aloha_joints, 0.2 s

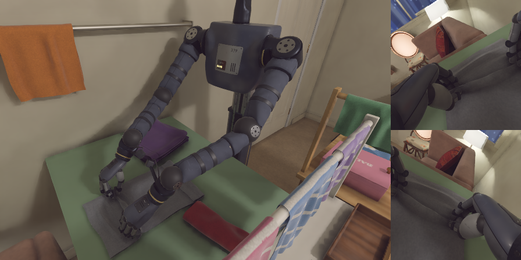R joints 40 6 -42 54 7 -46 51, 696 -74 821, 12 19 -97, 98 -15 9, 0, tips 17 40 123, 22 56 125, 3 56 125, -12 50 121, -28 52 109. L joints 45 3 -31 39 30 -35 7, 721 79 818, 8 -22 -97, -98 15 -11, 2, tips 17 -45 119, 21 -62 124, 4 -62 124, -12 -63 122, -27 -64 109. Torso joints 789. Base. Camera 905 490 1441, -65 -55 -53, -66 75 3
[0.783, 0.049, -0.537, 0.678, 0.532, -0.610, 0.122, 0.02, 0.017, -0.045, 0.119, 0.021, -0.062, 0.124, 0.004, -0.062, 0.124, -0.012, -0.063, 0.122, -0.027, -0.064, 0.109, 0.701, 0.106, -0.728, 0.944, 0.117, -0.795, 0.893, 0.00, 0.017, 0.040, 0.123, 0.022, 0.056, 0.125, 0.003, 0.056, 0.125, -0.012, 0.050, 0.121, -0.028, 0.052, 0.109, 0.789, 0.000, 0.000, 0.000]

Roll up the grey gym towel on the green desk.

[0.762, 0.059, -0.536, 0.711, 0.524, -0.604, 0.131, 0.00, 0.017, -0.055, 0.116, 0.020, -0.051, 0.121, 0.004, -0.058, 0.123, -0.012, -0.060, 0.122, -0.028, -0.062, 0.109, 0.702, 0.105, -0.728, 0.942, 0.117, -0.794, 0.893, 0.00, 0.018, 0.065, 0.112, 0.020, 0.040, 0.119, 0.004, 0.048, 0.122, -0.012, 0.050, 0.122, -0.028, 0.052, 0.109, 0.789, 0.000, 0.000, 0.000]
